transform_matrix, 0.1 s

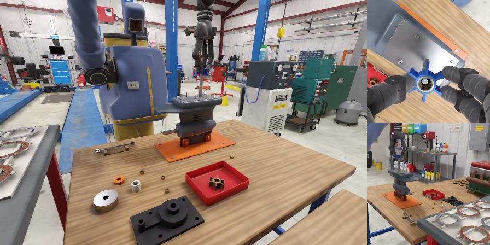R 588 142 363, -1 0 -100, -52 86 0, 33, tips 0 -29 176, 15 27 178, -15 27 178. Camera 1212 -310 384, -81 48 -33, 50 87 2
matrix: -0.857 -0.515 -0.007 0.588 -0.515 0.857 -0.002 0.142 0.007 0.002 -1.000 0.363; gripper: 0.033; thumb: 0.000 -0.029 0.176; index: 0.015 0.027 0.178; middle: -0.015 0.027 0.178

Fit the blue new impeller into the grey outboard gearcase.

matrix: -0.857 -0.515 -0.007 0.587 -0.515 0.857 -0.002 0.142 0.007 0.002 -1.000 0.341; gripper: 0.018; thumb: 0.000 -0.017 0.173; index: 0.015 0.018 0.175; middle: -0.015 0.017 0.175
